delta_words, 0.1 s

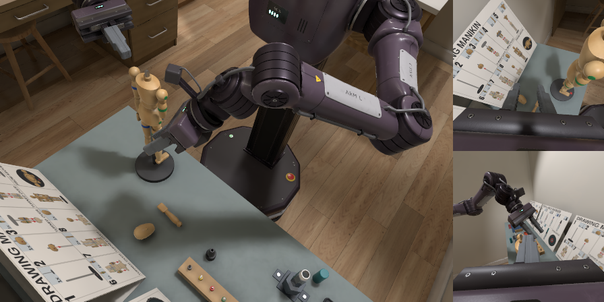R -146 452 541, 56 11 -82, -83 6 -56, 0. L -69 538 384, -66 75 1, 29 24 93, 32. Base. Camera 827, 11 81 57, 99 -13 0

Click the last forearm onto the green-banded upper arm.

R right 33 up 25 near 29 tipaway 5 cw 12 tipleft 3 open 1 L right 22 down 53 near 25 tipnear 2 cw 4 tipright 10 open 1 B500500500
